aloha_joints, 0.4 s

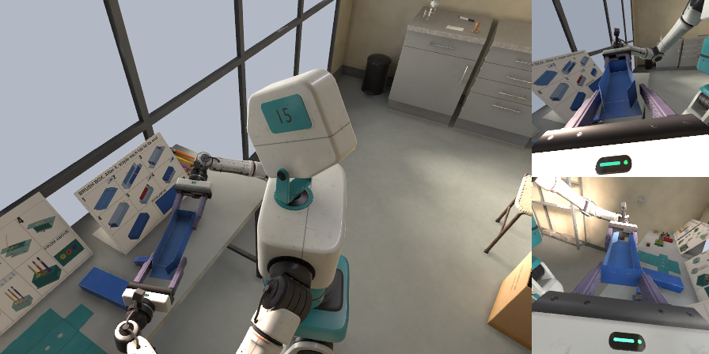R joints 26 35 -20 101 -71 75 -62, 443 -64 992, -1 96 -27, 100 1 0, 72. L joints 39 56 -51 99 -37 55 -85, 438 78 989, 1 -99 -16, -100 -1 0, 89. Torso joints 363. Base. Camera 30 614 1919, 13 -71 -69, -98 -18 0
[0.676, 0.969, -0.884, 1.734, -0.649, 0.960, -1.489, 0.69, 0.456, 0.618, -0.345, 1.755, -1.231, 1.314, -1.084, 0.56, 0.363, 0.000, 0.000, 0.000]

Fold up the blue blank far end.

[0.870, 1.075, -0.957, 1.814, -0.832, 1.012, -1.226, 0.69, 0.456, 0.618, -0.345, 1.755, -1.231, 1.314, -1.084, 0.48, 0.363, 0.000, 0.000, 0.000]
